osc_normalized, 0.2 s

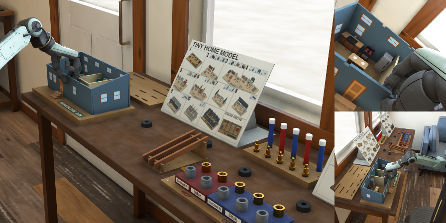R 150 454 93, 6 8 -99, 49 87 10, 8, tips 19 42 148, 31 68 150, 8 68 150, -13 51 68. Base. Camera 1340 -1194 721, -39 85 -36, 91 42 2

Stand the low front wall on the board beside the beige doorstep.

[0.000, 0.000, 0.000, 0.000, 0.000, 0.000, 0.71, 0.000, -0.010, 0.000, 0.000, 0.014, 0.000, 0.000, 0.013, 0.000, 0.000, -0.007, 0.036, 0.000, 0.000, 0.000]
